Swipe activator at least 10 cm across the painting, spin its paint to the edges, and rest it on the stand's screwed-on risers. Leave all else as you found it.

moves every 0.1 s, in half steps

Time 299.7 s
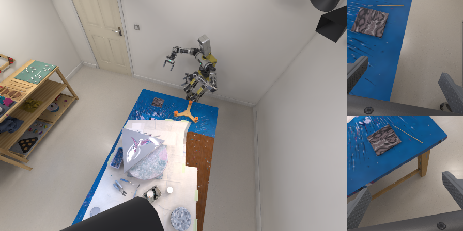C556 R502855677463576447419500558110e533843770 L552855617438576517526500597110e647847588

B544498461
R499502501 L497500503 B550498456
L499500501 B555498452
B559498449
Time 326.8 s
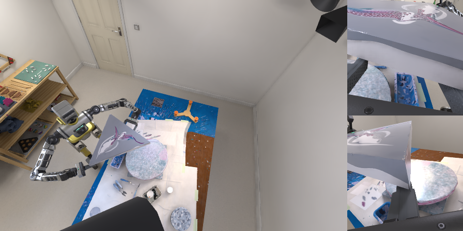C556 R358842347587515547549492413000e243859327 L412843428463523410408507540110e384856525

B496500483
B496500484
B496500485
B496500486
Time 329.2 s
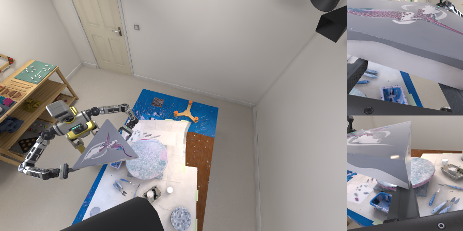C556 R329842338595515528529492405000e212859342 L399843406445523420419507558110e392856506

B496500486
B496500488
B497500489
B498500491
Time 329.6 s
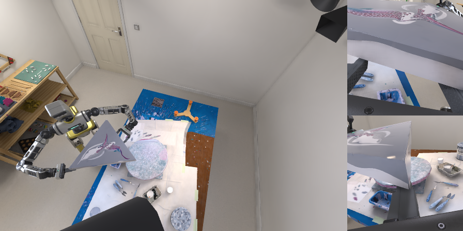C556 R323842337596515524526492404000e206859346 L396843402442523422421507561110e393856503

B498500493
B499500495
hold
B500500499
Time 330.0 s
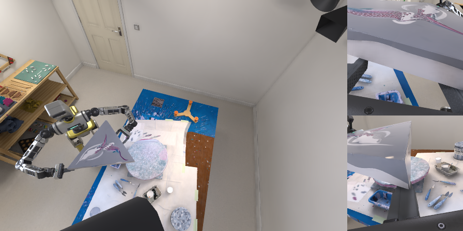C556 R321842336596515523524492403000e204859348 L395843401440523423422507562110e393856501

B499500497
B498500495
B498500492
B498500490
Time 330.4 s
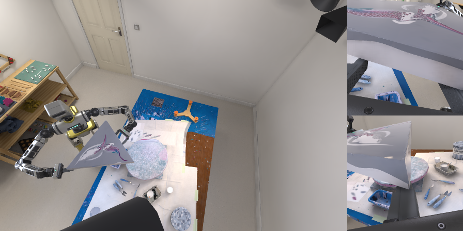C556 R319842336597515521523492403000e202859349 L393843400439523424423507564110e393856500

B497500488
B496500487
B496500485
B496500484
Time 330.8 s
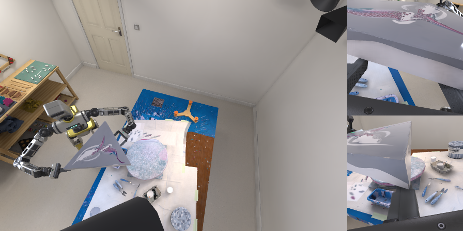C556 R313842336597515517519492402000e197859353 L390843396436523427426507567110e394856496

B496500484
B495500484
B495500483
B496501484
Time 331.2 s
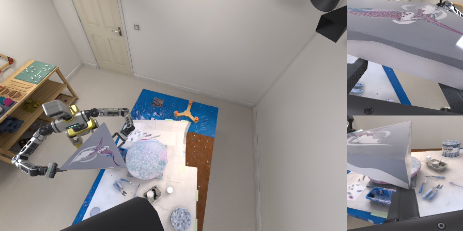C556 R305842335598515512514492401000e191859359 L386843392433523430429507570110e395856491

B497501485
B497500486
B496500488
B497500490
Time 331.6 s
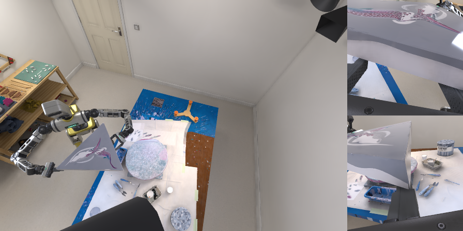C556 R299842335599515508510492401000e186859364 L382843388430524433432507573110e395856487

B498500492
B499500494
B499500496
hold
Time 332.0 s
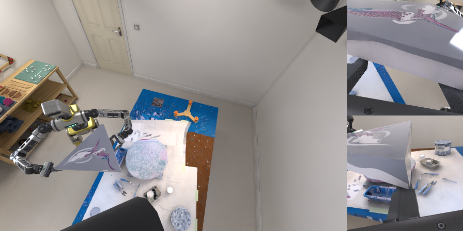C556 R297842335599515506508492401000e184859366 L380843386428523434434507575110e396856485

B499500498
B499500496
B498500494
B498500492
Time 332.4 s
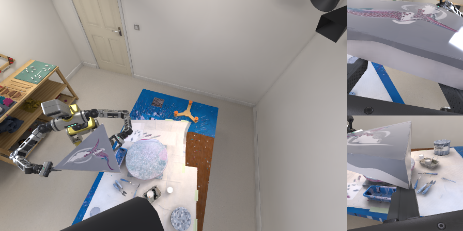C556 R295842335599515505506492401000e182859367 L379843385428523435435507575110e396856484

B497500489
B497500487
B496500486
B496500485
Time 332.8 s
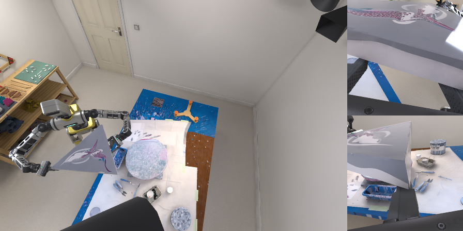C556 R290842336599515501503492400000e178859372 L376843383425523438437507578110e396856481

B496500484
B496500484
B496500484
B496500484
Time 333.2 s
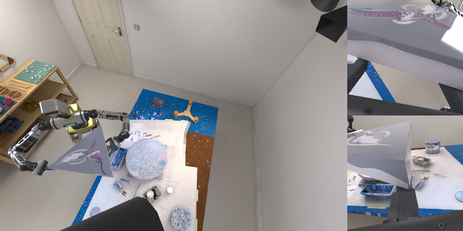C556 R283842336599515497498492400000e173859378 L371843379422523442441507581110e396856476

B496500484
B496500485
B496500487
B497500488
